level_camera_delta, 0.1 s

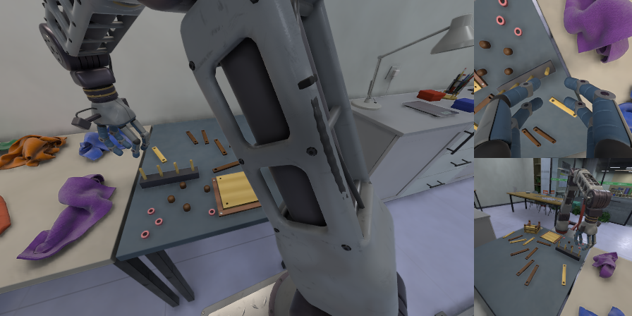R -319 278 389, 0 100 1, -98 0 17, 36, tips 18 -26 147, 18 26 146, -18 26 146, -18 -26 146. Base. Head -20 39. Camera 417, 0 63 78, 100 0 0

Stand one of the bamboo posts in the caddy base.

R500519500500500500501t500500500i500500500m500500500r500500500
